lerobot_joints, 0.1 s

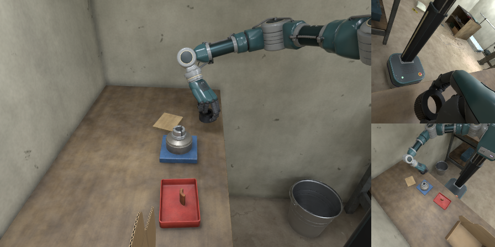R joints 63 62 -77 69 112 -97 -127, 449 -378 934, 0 0 -100, -65 76 0, 52, tips 15 14 124, 24 80 125, 6 81 125, -10 40 58, -21 40 53. Torso joints 793. Base. Camera 521 442 1486, 1 -81 -59, -100 -2 1
{"j1.pos": 63.0, "j2.pos": 62.4, "j3.pos": -77.4, "j4.pos": 69.1, "j5.pos": 112.3, "j6.pos": -96.8, "j7.pos": -126.5, "grip.pos": 54, "thumb_x.pos": 15.1, "thumb_y.pos": 13.8, "thumb_z.pos": 124.5, "index_x.pos": 24.0, "index_y.pos": 80.2, "index_z.pos": 125.2, "middle_x.pos": 6.2, "middle_y.pos": 80.8, "middle_z.pos": 125.3, "ring_x.pos": -9.5, "ring_y.pos": 40.3, "ring_z.pos": 58.0, "little_x.pos": -21.2, "little_y.pos": 40.0, "little_z.pos": 52.6, "t1.pos": 793.3, "forward.pos": 0.0, "left.pos": 0.0, "turn_left.pos": 0.0}

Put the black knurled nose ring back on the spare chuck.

{"j1.pos": 68.3, "j2.pos": 61.9, "j3.pos": -78.1, "j4.pos": 71.5, "j5.pos": 110.3, "j6.pos": -104.6, "j7.pos": -130.4, "grip.pos": 38, "thumb_x.pos": 16.2, "thumb_y.pos": 29.8, "thumb_z.pos": 121.9, "index_x.pos": 23.1, "index_y.pos": 71.6, "index_z.pos": 124.2, "middle_x.pos": 6.1, "middle_y.pos": 71.1, "middle_z.pos": 123.1, "ring_x.pos": -10.1, "ring_y.pos": 41.2, "ring_z.pos": 56.7, "little_x.pos": -21.0, "little_y.pos": 40.5, "little_z.pos": 51.9, "t1.pos": 792.6, "forward.pos": -0.2, "left.pos": 0.0, "turn_left.pos": 0.0}
